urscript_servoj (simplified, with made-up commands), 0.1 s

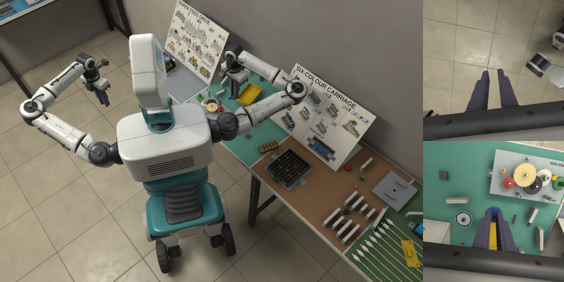R joints 104 79 -86 122 -79 103 -73, 349 -354 932, 1 -1 -100, 89 46 0, 11. L joints 117 49 -109 98 107 -90 2, 469 260 936, 0 0 -100, -69 -72 0, 19. Torso joints 274. Base. Camera -719 -53 2150, 56 -9 -82, -23 -97 -6
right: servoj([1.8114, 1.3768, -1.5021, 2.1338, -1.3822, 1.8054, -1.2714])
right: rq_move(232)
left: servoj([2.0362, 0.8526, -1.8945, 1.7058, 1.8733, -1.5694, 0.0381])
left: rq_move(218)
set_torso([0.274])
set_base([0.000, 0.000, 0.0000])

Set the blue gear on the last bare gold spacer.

right: servoj([1.8055, 1.2922, -1.4826, 2.2379, -1.3238, 1.7744, -1.0771])
right: rq_move(254)
left: servoj([2.0380, 0.8526, -1.8944, 1.7055, 1.8738, -1.5698, 0.0376])
set_base([0.000, 0.000, -0.0003])
